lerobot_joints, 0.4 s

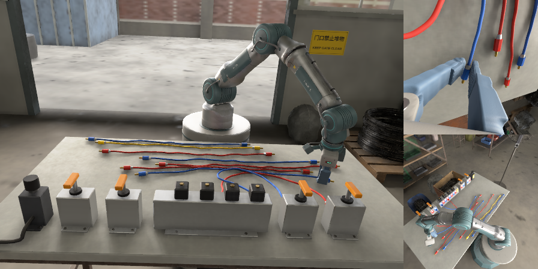R joints -30 43 83 14 64 -44, 521 343 827, -25 10 -96, -89 37 27, 13. Torso joints 62. Base. Camera 1417 -108 1369, -91 2 -40, 1 100 4
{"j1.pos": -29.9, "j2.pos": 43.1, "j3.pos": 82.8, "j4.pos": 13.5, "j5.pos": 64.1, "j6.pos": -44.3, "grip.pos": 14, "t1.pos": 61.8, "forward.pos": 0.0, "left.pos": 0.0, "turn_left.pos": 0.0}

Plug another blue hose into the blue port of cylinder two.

{"j1.pos": -29.4, "j2.pos": 39.7, "j3.pos": 81.2, "j4.pos": 11.9, "j5.pos": 64.0, "j6.pos": -27.8, "grip.pos": 0, "t1.pos": 61.9, "forward.pos": 0.1, "left.pos": 0.0, "turn_left.pos": 0.0}
